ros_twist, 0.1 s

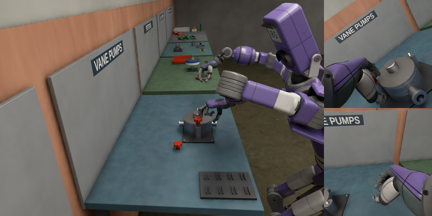R 573 -386 192, 11 57 -82, 98 -18 0, 14, tips 15 32 124, 23 61 125, 7 61 125, -10 41 66. L 487 -18 112, 34 3 -94, -93 -8 -35, 53, tips 15 -13 124, 24 -80 125, 9 -81 125, -10 -40 66. Base. Camera 325 1106 698, 31 -85 -42, -95 -32 -6

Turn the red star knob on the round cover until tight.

right_twist: {linear: {x: 0.000, y: 0.000, z: 0.000}, angular: {x: 0.00, y: 0.00, z: 0.00}}
right_gripper: {position: 0.014}
right_thumb: {thumb_x: 0.000, thumb_y: 0.000, thumb_z: 0.000}
right_index: {index_x: 0.000, index_y: 0.000, index_z: 0.000}
right_middle: {middle_x: 0.000, middle_y: 0.000, middle_z: 0.000}
right_ring: {ring_x: 0.000, ring_y: 0.000, ring_z: 0.000}
left_twist: {linear: {x: -0.014, y: 0.100, z: -0.003}, angular: {x: 0.00, y: 0.00, z: 0.00}}
left_gripper: {position: 0.051}
left_thumb: {thumb_x: 0.000, thumb_y: 0.000, thumb_z: 0.000}
left_index: {index_x: 0.000, index_y: 0.000, index_z: 0.000}
left_middle: {middle_x: 0.000, middle_y: 0.000, middle_z: 0.000}
left_ring: {ring_x: 0.000, ring_y: 0.000, ring_z: 0.000}
cmd_vel: {linear: {x: 0.000, y: 0.000}, angular: {z: 0.00}}
